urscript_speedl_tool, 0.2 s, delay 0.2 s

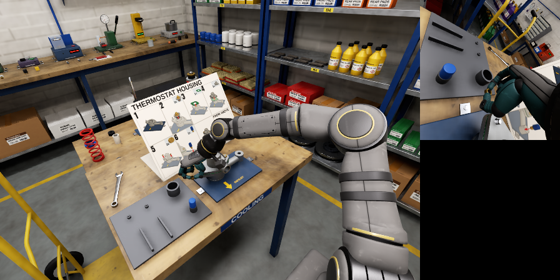R -91 526 506, -3 100 -1, -100 -3 6, 3, tips 14 27 90, 16 49 92, 6 37 54. Base. Camera 583, -4 59 81, 100 6 0

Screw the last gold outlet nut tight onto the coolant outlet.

speedl(in_tool([-0.062, -0.024, 0.003, -0.04, 0.00, 0.42]), a=5)
rq_move(255)
set_thumb([0.000, 0.000, 0.000])
set_index([0.000, 0.000, 0.000])
set_middle([0.000, 0.000, 0.000])
set_base([0.000, 0.000, 0.00])
